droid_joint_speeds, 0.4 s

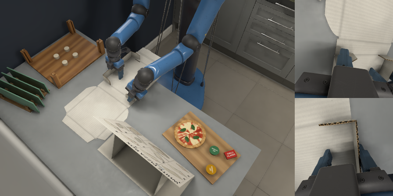R joints -16 13 88 -2 -99 15, 510 -99 16, 5 -3 -100, 2 -100 3, 65. L joints -5 21 79 18 -88 9, 598 96 43, 17 -33 -93, 0 -94 34, 0. Torso joints 712. Base. Camera 1082 635 1109, -42 -37 -83, -64 76 -1

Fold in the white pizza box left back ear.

[0.00, 0.01, -0.01, 0.00, 0.00, 0.00, 0.30, 0.00, -0.33, 0.43, 0.00, -0.10, 0.03, 1.00, 0.000, 0.000, 0.000, 0.000]
